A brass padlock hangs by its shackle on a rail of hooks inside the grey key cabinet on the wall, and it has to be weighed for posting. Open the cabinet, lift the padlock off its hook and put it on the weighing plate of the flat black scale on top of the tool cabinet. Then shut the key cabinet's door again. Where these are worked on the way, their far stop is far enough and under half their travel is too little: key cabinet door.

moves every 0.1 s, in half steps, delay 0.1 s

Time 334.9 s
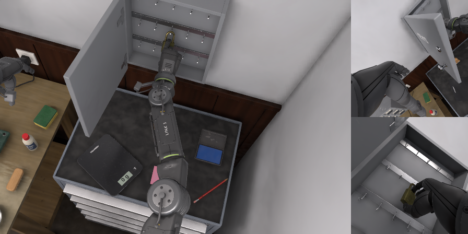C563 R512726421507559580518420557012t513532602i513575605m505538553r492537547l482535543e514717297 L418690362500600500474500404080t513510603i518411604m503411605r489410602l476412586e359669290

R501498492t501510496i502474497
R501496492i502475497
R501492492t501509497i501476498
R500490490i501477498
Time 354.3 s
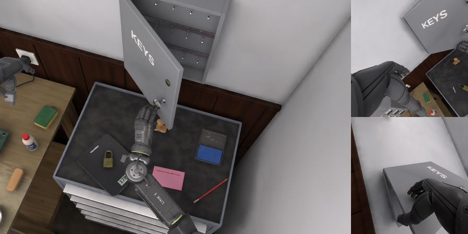C563 R506758381549535580466423554053t513507604i517572605m503572605r490572602l477574592e537769272 L418690362500600500474500404080t513510603i518411604m503411605r489410602l476412586e359669290

R585498568e503472520
R573498572502496498500e492474527
R563498571
R553498567
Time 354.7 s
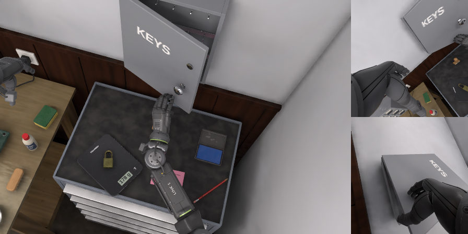C563 R518758392548533581464423553053t513507604i517572605m503572605r490572602l477574592e537765275 L418690362500600500474500404080t513510603i518411604m503411605r489410602l476412586e359669290

R541498561502496500500
R532498552
R525498547
R520498541500498498500
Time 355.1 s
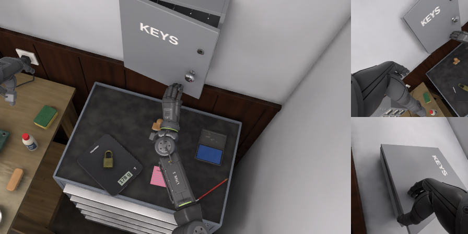C563 R524758402547533582463423552053t513507604i517572605m503572605r490572602l477574592e532763280 L418690362500600500474500404080t513510603i518411604m503411605r489410602l476412586e359669290

R518498538
R510498527
R506498515
R503498504
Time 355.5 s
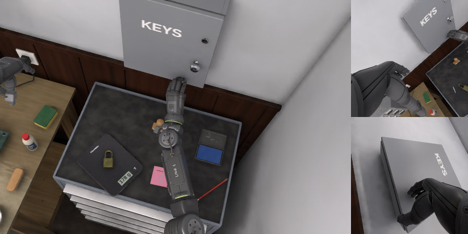C563 R527758407547533582462423552053t513507604i517572605m503572605r490572602l477574592e528761284 L418690362500600500474500404080t513510603i518411604m503411605r489410602l476412586e359669290

hold
hold
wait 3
R497496494
hold
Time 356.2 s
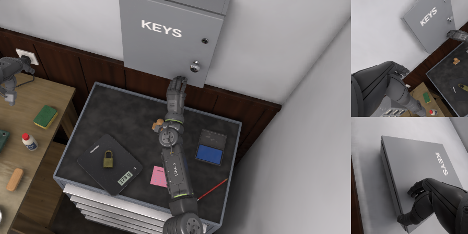C563 R527758407547533582462423552053t513507604i517572605m503572605r490572602l477574592e527761284 L418690362500600500474500404080t513510603i518411604m503411605r489410602l476412586e359669290

R497496494
hold
hold
R494498477t500498500i500502500m500502500r500502500
R487498455t500497500i500503500m500503500r500503500l500503499
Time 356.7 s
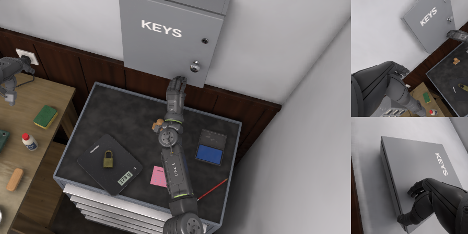C563 R526758407547533582462423552053t513507604i517572605m503572605r490572602l477574592e528761284 L418690362500600500474500404080t513510603i518411604m503411605r489410602l476412586e359669290

R481498424t500495500i500505500m500505500r500505500l500505498e555522449
R475498403t500498500i500502500m500502500r500502500l500503499e565524434
R471498389t500494500i500506500m500505500r500505500l499506498e568522427
R471500387m500504500r500504500l499505498e558520429
